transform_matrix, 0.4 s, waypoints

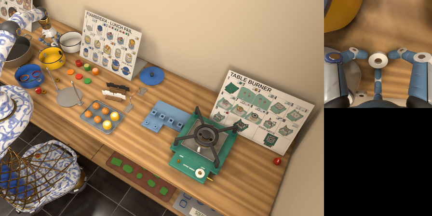R 644 259 862, 1 1 -100, 32 95 1, 51, tips 0 -34 134, 29 17 134, -29 17 134. Base. Camera -160 -1109 2079, 50 30 -81, 53 -85 1
matrix: -0.948 0.317 0.006 0.644 0.317 0.948 0.007 0.259 -0.003 0.009 -1.000 0.862; gripper: 0.051; thumb: 0.000 -0.034 0.134; index: 0.029 0.017 0.134; middle: -0.029 0.017 0.134
base: 0.000 0.000 0.000

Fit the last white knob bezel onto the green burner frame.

matrix: -0.948 0.317 0.005 0.644 0.317 0.948 0.007 0.259 -0.003 0.008 -1.000 0.859; gripper: 0.045; thumb: 0.000 -0.031 0.133; index: 0.025 0.015 0.133; middle: -0.025 0.015 0.133
